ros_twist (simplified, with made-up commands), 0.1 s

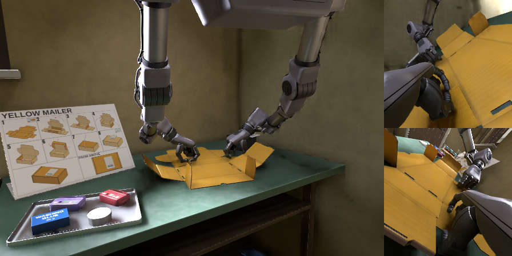R 470 -175 771, 1 12 -99, 1 99 12, 26, tips 15 18 108, 23 75 110, 5 44 74, -11 40 66, -27 38 59. L 476 40 775, 0 -12 -99, 2 99 -12, 0, tips 17 -39 104, 22 -57 106, 5 -44 68, -11 -41 61, -27 -38 55. Base. Camera -532 334 1109, 94 -29 -17, -30 -95 -3

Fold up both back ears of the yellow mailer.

right_twist: {linear: {x: -0.003, y: 0.027, z: 0.000}, angular: {x: 0.00, y: 0.00, z: 0.00}}
right_gripper: {position: 0.024}
right_thumb: {thumb_x: 0.000, thumb_y: 0.000, thumb_z: 0.000}
right_index: {index_x: 0.000, index_y: 0.000, index_z: 0.000}
right_middle: {middle_x: 0.000, middle_y: 0.000, middle_z: 0.000}
right_ring: {ring_x: 0.000, ring_y: 0.000, ring_z: 0.000}
right_little: {little_x: 0.000, little_y: 0.000, little_z: 0.000}
left_twist: {linear: {x: 0.000, y: 0.000, z: 0.000}, angular: {x: 0.00, y: 0.00, z: 0.00}}
left_gripper: {position: 0.009}
left_thumb: {thumb_x: 0.001, thumb_y: 0.012, thumb_z: 0.008}
left_index: {index_x: 0.000, index_y: 0.000, index_z: 0.000}
left_middle: {middle_x: 0.000, middle_y: 0.000, middle_z: 0.000}
left_ring: {ring_x: 0.000, ring_y: 0.000, ring_z: 0.000}
left_little: {little_x: 0.000, little_y: 0.000, little_z: 0.000}
cmd_vel: {linear: {x: 0.000, y: 0.000}, angular: {z: 0.00}}
